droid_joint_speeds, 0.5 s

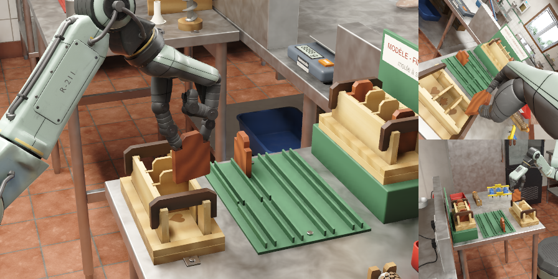R joints -27 13 121 -17 -99 4, 564 184 188, 4 -16 -99, 98 19 1, 20, tips 20 29 148, 20 83 150, 8 54 76, -13 52 67. Torso joints 765. Base. Camera 237 -780 694, 31 84 -45, 94 -35 0

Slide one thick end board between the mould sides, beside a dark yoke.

[-0.11, -0.08, 0.05, -0.27, -0.10, 0.33, 0.96, 0.000, 0.000, 0.000, 0.000, 0.000, 0.000, 0.000, 0.000, 0.000, 0.000, 0.000, 0.000, 0.000, 0.000, 0.000, 0.000]
